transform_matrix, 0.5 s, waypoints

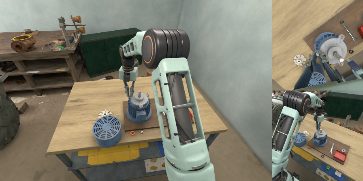R 604 98 175, -1 -1 -100, -32 -95 1, 12. Base. Head -7 40. Camera 4 125 710, 76 -9 -65, -11 -99 0
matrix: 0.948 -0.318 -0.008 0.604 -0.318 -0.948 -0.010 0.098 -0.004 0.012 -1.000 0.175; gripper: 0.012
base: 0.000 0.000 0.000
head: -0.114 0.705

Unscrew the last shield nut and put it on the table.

matrix: 0.997 -0.078 -0.006 0.605 -0.078 -0.997 -0.006 0.098 -0.005 0.006 -1.000 0.174; gripper: 0.022
head: -0.113 0.704
